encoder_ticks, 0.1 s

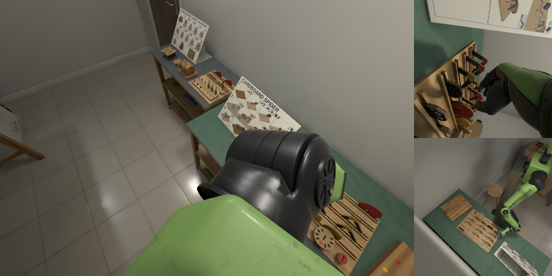R joints -38 34 86 -111 82, -59 -469 104, -88 11 -47, -15 -99 4, 20, tips 15 30 124, 24 64 125, 6 64 125, -10 40 66. Torso joints 907. Base. Head -52 58. Camera 92 -55 848, 33 -42 -85, -79 -62 0
1621,2432,3029,790,2978,20,15,30,124,24,64,125,6,64,125,-10,40,66,907,0,0,2048,1456,2707

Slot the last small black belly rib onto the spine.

1666,2413,2951,810,2978,20,15,29,124,24,64,125,7,64,125,-10,41,65,907,0,0,2048,1457,2707
